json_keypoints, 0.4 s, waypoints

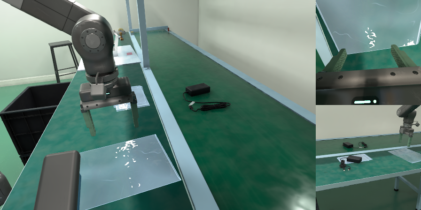R 378 -338 847, 7 4 -100, -74 67 -2, 98. Camera 84 -703 1133, 71 54 -46, 57 -82 -7
{"arm": {"points": [370.5, -342.4, 967.0, 422.0, -377.5, 848.7, 334.6, -298.4, 845.9]}}

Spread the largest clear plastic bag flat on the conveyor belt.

{"arm": {"points": [353.6, -338.9, 967.8, 407.6, -368.7, 848.4, 310.9, -296.1, 847.8]}}
